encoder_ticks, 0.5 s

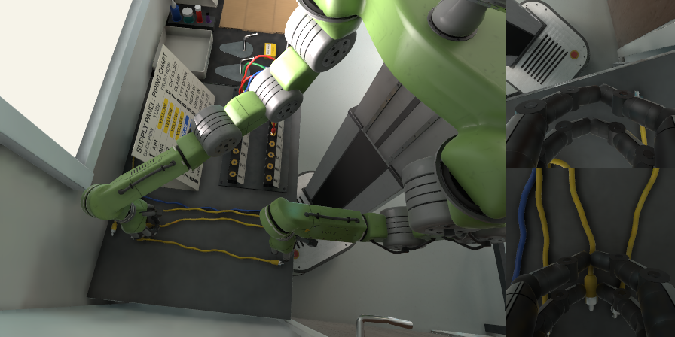R joints -6 35 35 18 45 -118 -21, 613 -122 837, -14 7 -99, 39 92 0, 0, tips 18 -6 146, 18 7 146, -18 13 147, -18 -12 147. L joints -29 -53 69 89 63 -157 -45, 267 115 838, -14 16 -98, 77 64 0, 0, tips 18 12 142, 18 3 139, -18 -5 141, -18 5 141. Torso joints 707. Base. Camera 449 188 1776, -20 -33 -92, -89 45 3
1981,2444,2449,2254,2555,704,1808,0,18,-6,146,18,7,146,-18,13,147,-18,-12,147,1715,1443,2834,3061,2764,267,1537,0,18,12,142,18,3,139,-18,-5,141,-18,5,141,707,0,0,2048

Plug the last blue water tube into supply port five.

1981,2455,2415,2251,2532,744,1781,0,18,-4,145,18,4,144,-18,6,145,-18,-7,145,1710,1480,2757,3088,2707,316,1444,8,18,16,144,18,-3,143,-18,-4,141,-18,4,141,707,0,0,2048
